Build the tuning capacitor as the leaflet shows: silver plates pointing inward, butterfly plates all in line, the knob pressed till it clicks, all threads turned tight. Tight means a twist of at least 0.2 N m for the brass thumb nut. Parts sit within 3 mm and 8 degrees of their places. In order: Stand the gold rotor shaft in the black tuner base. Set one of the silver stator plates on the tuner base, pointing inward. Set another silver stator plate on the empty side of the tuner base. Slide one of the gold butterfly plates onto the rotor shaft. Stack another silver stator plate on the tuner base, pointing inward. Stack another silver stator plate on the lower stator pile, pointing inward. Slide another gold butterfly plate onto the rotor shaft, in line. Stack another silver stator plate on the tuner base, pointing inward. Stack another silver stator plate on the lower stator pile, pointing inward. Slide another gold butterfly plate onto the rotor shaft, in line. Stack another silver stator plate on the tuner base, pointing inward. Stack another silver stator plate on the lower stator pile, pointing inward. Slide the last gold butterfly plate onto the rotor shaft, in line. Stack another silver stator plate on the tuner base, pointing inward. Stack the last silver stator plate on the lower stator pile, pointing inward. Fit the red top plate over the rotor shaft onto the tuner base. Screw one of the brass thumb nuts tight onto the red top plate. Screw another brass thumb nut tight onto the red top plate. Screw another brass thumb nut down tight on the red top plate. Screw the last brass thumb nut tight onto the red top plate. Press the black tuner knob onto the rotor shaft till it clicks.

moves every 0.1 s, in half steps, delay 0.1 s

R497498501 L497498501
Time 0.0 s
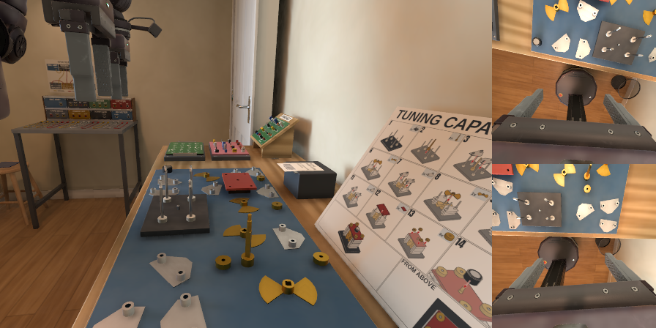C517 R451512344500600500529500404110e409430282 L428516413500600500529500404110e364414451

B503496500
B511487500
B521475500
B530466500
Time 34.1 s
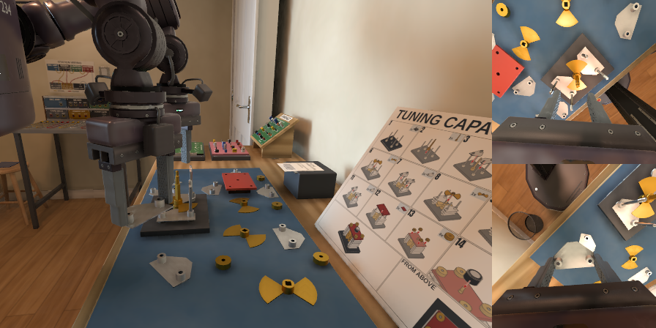C517 R469549336500600499553500585069e461459263 L465549389500600500431500428056e431452447

R499496614502578501500e542478613 L442528602500578500500e439498576
R499500610503574499500e528478610 L445556595500574500500
R500500600501568498500e521490601 L453578577500562500500
R502500577500554500500e516504580 L470572547502540501500
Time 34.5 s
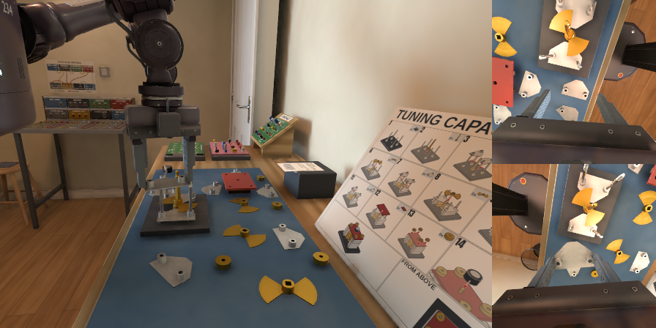C517 R469548361500600499590500543069e470453289 L454558409500600500403500474084e419452463

R500498553502538501500e509508552 L487548519502518501500
R499498525503522499500 L495524502
R499500508503510499500
hold
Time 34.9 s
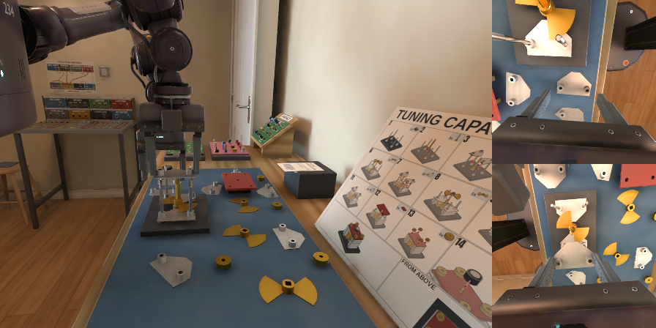C517 R470548371500600500598500518069e472453301 L451568414500600500401500487084e418458466

hold
hold
hold
hold
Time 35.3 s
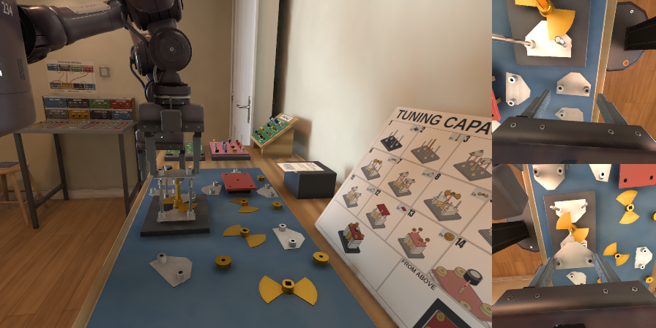C517 R470548371500600500598500518069e473454301 L451568414500600500401500487084e418458466

L499498497
R498500495 L499498496
R498500493
L499500497
hold
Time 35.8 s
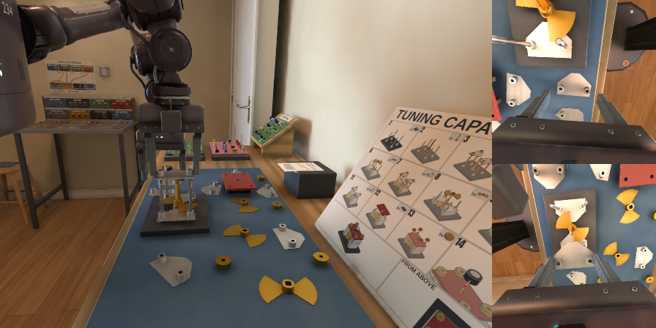C517 R470548371500600500598500518069e473454301 L451567413500600500401500487084e418458466

R498498499
hold
R498500499
R498504499500502500500
R496508499
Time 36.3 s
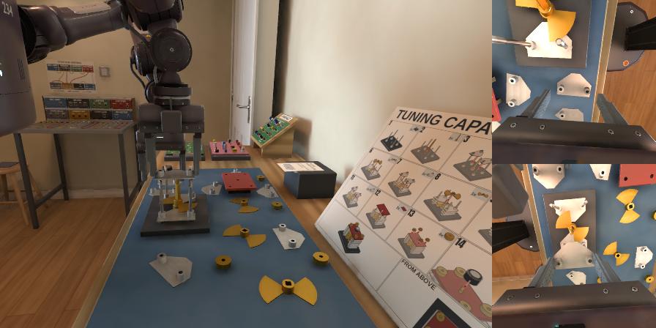C517 R470549371500600500598500517069e473454301 L451568413500600500401500487084e418458466

R498510499
R499510497
R499510497
R499510497
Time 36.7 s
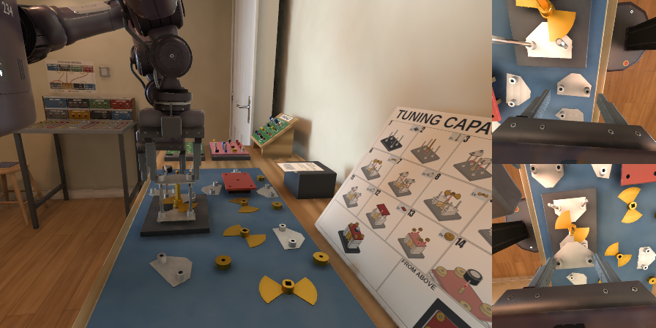C517 R470551371500600500599500517069e473455301 L451568413500600500401500487084e418458466

R498510499
R496510499
R498510499
R499510497
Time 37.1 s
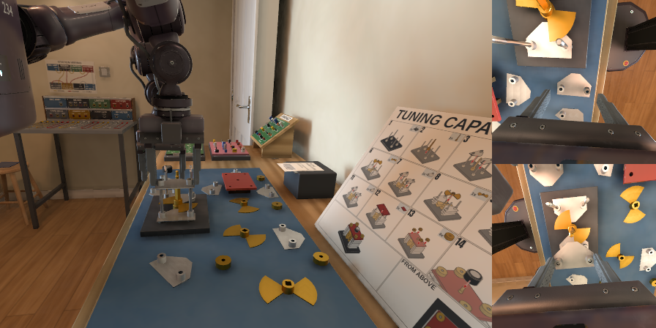C517 R470553371500600500599500517069e474456302 L451568413500600500401500487084e418458466

R499508497
R498504499
hold
hold
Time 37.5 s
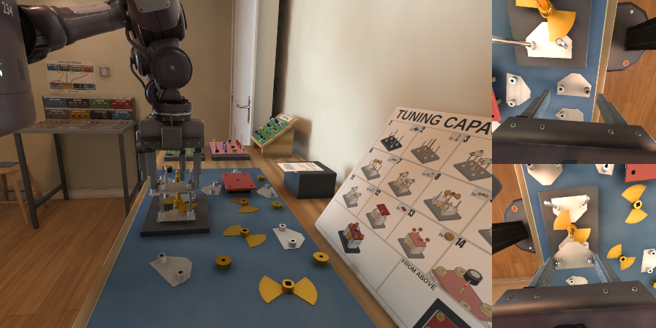C517 R470555371500600500599500517069e474458302 L451568413500600500401500487084e418458466

R496532499 L498516499500502500500
R496560499 L498532499
R499556497e508526518 L500534500
R499534497 L498528499e509526505
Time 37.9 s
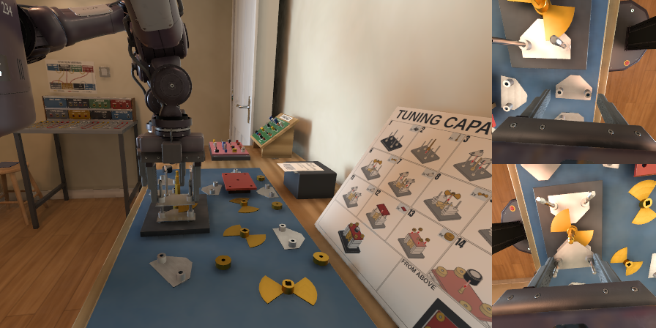C517 R470564371500600500599500517069e476461304 L451572413499600500401500488084e420460466

R498516499 L496518499e505530508
R498508499500500500513 L499508497500500500481e504522506
Le501510504
R499500497
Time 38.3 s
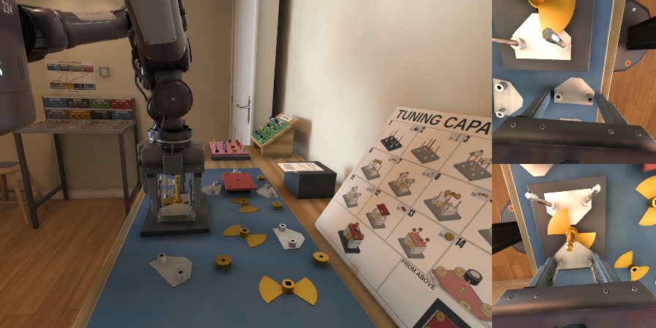C517 R470567371500600500599500517069e476463305 L451576413499600500401499488084e421465467

hold
hold
hold
R498496499 L496496499
R498480499 L496482499
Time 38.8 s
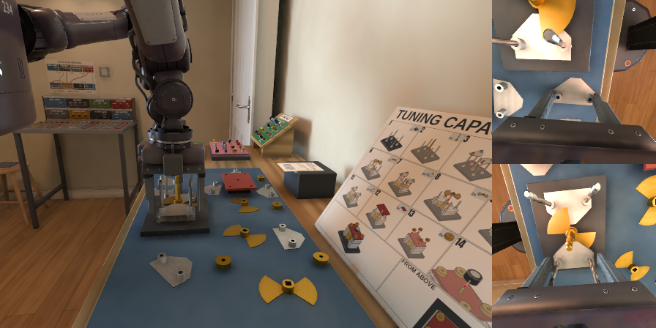C517 R470567371500600500599500517082e477463305 L451576413499600500401499488069e421465467

R498458499 L499462497
R496432499 L502432494
R499418497500498500460 L506408489
R503436497500496500460 L516402474500498500500e489450483
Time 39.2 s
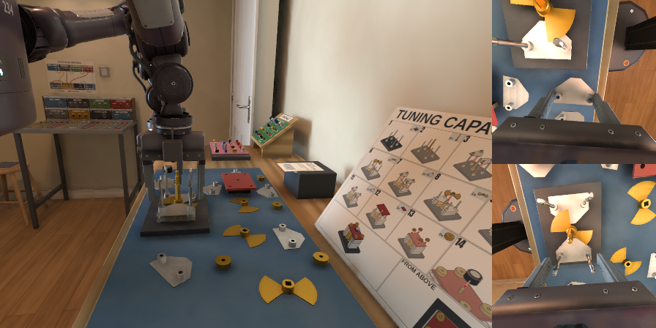C517 R470559371500600500599500517082e475459303 L452568413500600500401500488069e418461468

R515466495500490500460 L531412456500496500500e510452465
R546488489500470500460 L544440442500494500500e534468448
R578500485500450500470 L552470434500494500500
R600512481500434500500e497494503 L544490442500496500500
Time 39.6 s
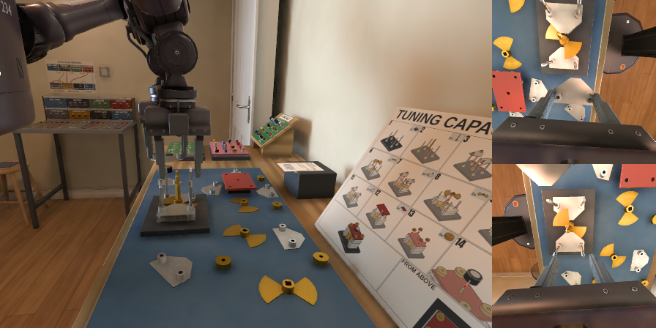C517 R477550370500600500594500534042e473454300 L459549403500600500401500484069e422451458

R609526480500426500500e500498513 L532498458500496500500
R598554482501430498500e510520525 L515500476
R579574486501444498500e518542526 L503500492
R546568491501466498500e520552516 L498500499
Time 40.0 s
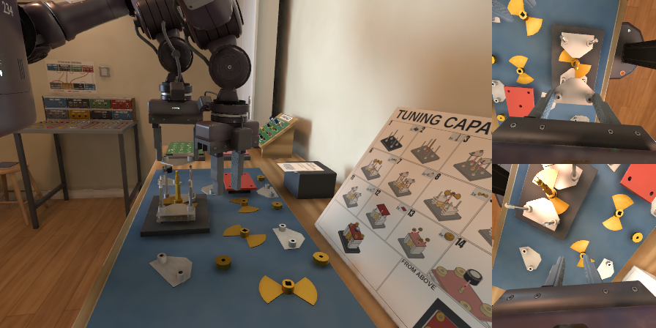C517 R498556366499600500569500572032e473455302 L466548395499600500402499482069e427451452

R518548496501484498500e515542512
R503524499
hold
hold
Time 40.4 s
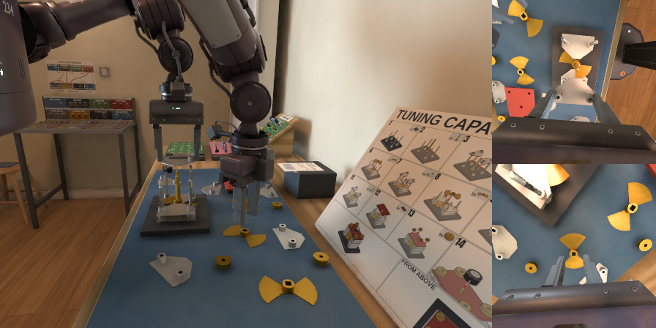C517 R505567364500600500556500583032e476462304 L466548394500600500402500482069e427451452

hold
hold
R498500499
R497500501 L497498501
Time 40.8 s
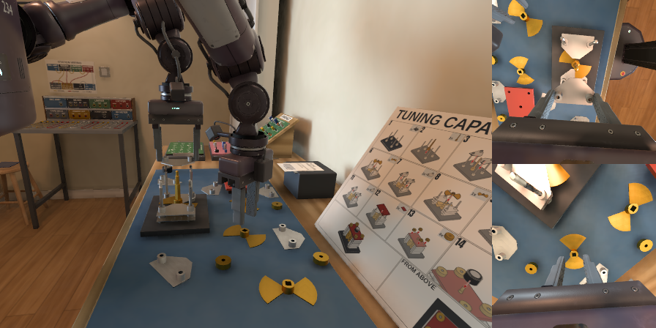C517 R505567364500600500556500583032e476463304 L466548394500600500402500482069e427451452

R497500501
hold
hold
L497502501
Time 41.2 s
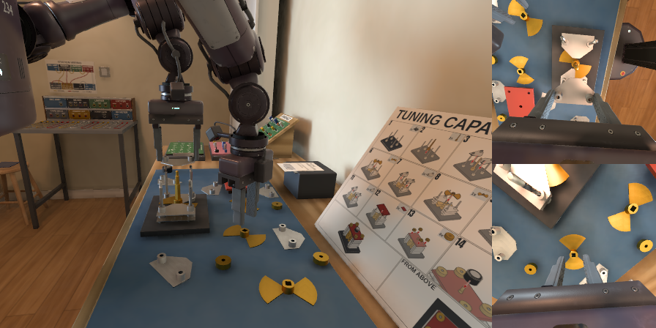C517 R505568365500600500556500583032e476463304 L466548395500600500402500482069e427451452

L497504501500498500500
L498508499
L498510499
L496510499
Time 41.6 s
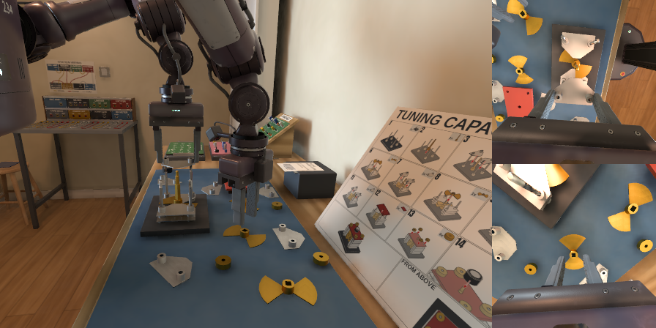C517 R505568365500600500556500583032e476463304 L466550395499600500402499481069e427452452

L496508499
L498510499
L498510499
L498510499
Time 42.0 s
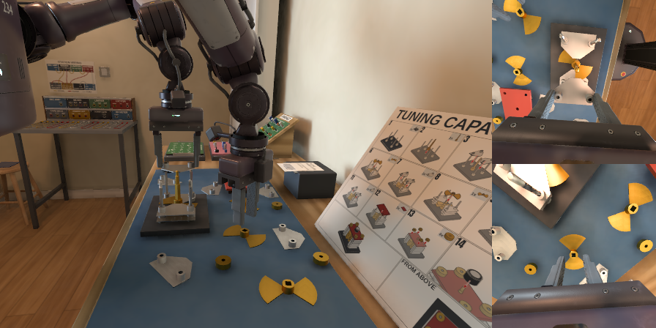C517 R505568365500600500556500583032e476463304 L466552395499600500402499481069e428453452

L497510501
L497510501
L498508499
L498506499
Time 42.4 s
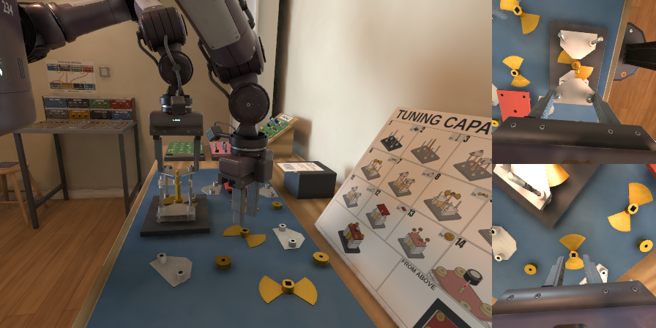C517 R505568365500600500556500583032e476463304 L466554395500600500402500482069e429455452

L498506499500500500500
hold
hold
hold
hold
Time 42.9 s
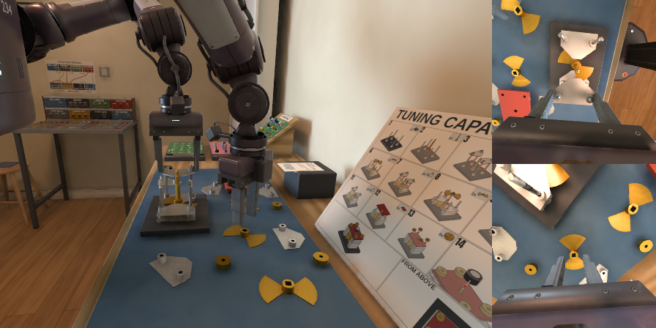C517 R505568365500600500556500583032e476463304 L466555395500600500402500481069e429455452

hold
hold
L497502501
L498498499
L496494499
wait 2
L497500501
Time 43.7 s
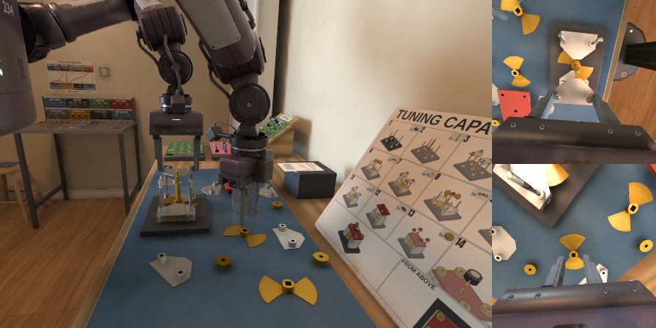C517 R505568365500600500556500583032e476463304 L466554395500600500402500481069e429454452

L497504501
L498506499
L498506499
hold
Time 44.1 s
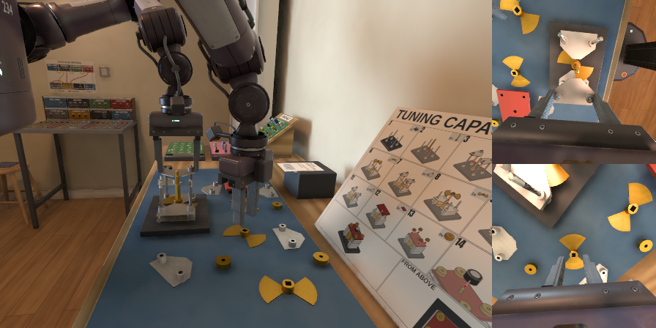C517 R505568365500600500556500583032e476463304 L466555395500600500402500481069e429455452

hold
R498502499 L498504499
R498516499 L498530499
R498530499 L497558501
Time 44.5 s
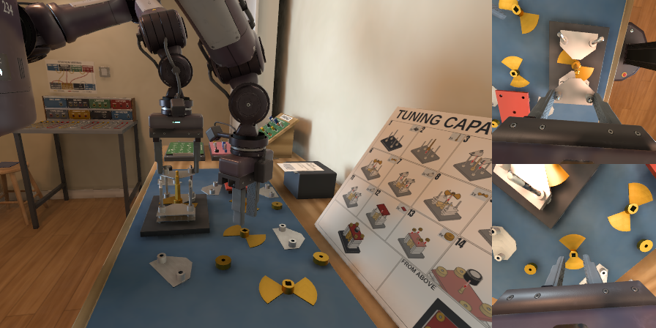C517 R505568365500600500556500583032e476463304 L466556395500600500402500481069e430455452

R498532499 L497554501
R498526499 L498534499
R496516499 L498516499e507506492
R496508499498500499481 L496508499500500500513
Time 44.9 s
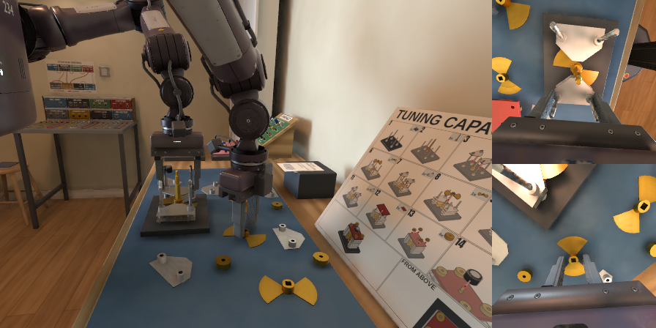C517 R505575364500600500556500583032e477467305 L466566395500600500402500482069e433462451

Re502514505
R497500501500500500500 L497500501
hold
hold
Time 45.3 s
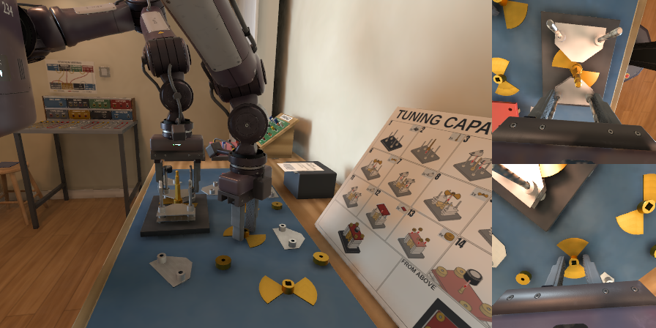C517 R505576364500600500556500583018e478469305 L466568395499600500402499482078e433462451

R498498499
R498494499 L498496499
R498478499500500500496 L498482499
R498456499 L498462499
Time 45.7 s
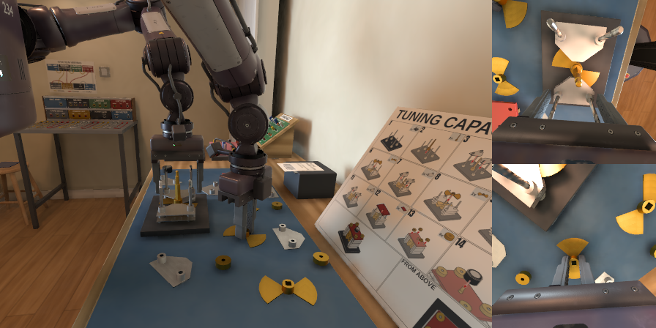C517 R505575364500600500556500583017e478468305 L466567395499600500402499482082e432461451

R498420499 L496434501
R493394502 L496418501501500498503e477456505
R483396507 L495434502e480464503
R470416513 L492462510500506500500e485480507
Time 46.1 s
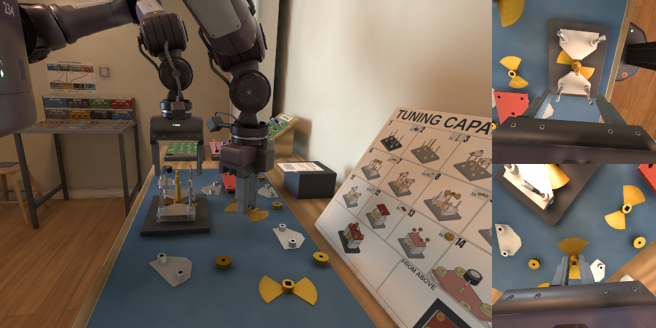C517 R505560365500600500556500583017e475460302 L466555395500600500402500481082e429455452

R448450526 L486484533499518502500
R424480539 L475496559500532500503
R404494548e496490528 L463500585500544500500
R392498552 L453502600500552500500
